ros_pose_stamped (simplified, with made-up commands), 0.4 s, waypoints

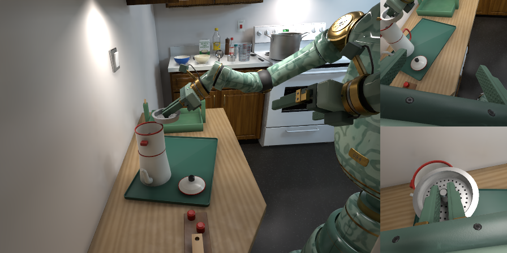R 636 -273 1053, 84 -7 -54, -8 -100 1, 12. L 339 -7 1139, 27 -82 -50, -93 -8 -36, 110. Base. Camera 637 428 1350, -10 -89 -45, -99 13 -5
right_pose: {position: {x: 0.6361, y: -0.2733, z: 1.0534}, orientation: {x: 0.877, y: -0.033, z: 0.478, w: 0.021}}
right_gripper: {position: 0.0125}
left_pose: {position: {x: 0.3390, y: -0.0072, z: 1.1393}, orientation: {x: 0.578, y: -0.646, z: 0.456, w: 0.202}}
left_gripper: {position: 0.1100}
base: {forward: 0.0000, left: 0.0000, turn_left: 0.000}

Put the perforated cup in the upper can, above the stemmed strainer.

right_pose: {position: {x: 0.6565, y: -0.2671, z: 1.0477}, orientation: {x: 0.876, y: -0.033, z: 0.481, w: 0.021}}
right_gripper: {position: 0.0005}
left_pose: {position: {x: 0.3388, y: -0.0073, z: 1.1394}, orientation: {x: 0.577, y: -0.646, z: 0.456, w: 0.202}}
